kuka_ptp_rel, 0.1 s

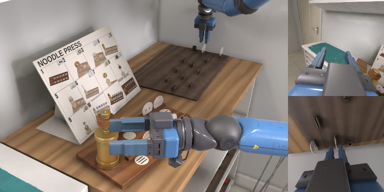R joints 60 43 42 -9 -78 -132, 360 -770 91, -6 -19 -98, 96 -29 0, 18. L joints 15 -18 118 2 -10 -2, 532 335 270, 97 25 0, 25 -97 -1, 63. Torso joints 805. Base. Camera 384 842 670, 15 -85 -50, -98 -18 1

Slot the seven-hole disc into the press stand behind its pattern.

R: PTP_REL {A1 0.07, A2 0.34, A3 -0.83, A4 0.01, A5 0.47, A6 0.00}
L: PTP_REL {A1 -0.09, A2 -0.04, A3 0.06, A4 -0.50, A5 -0.01, A6 0.47}
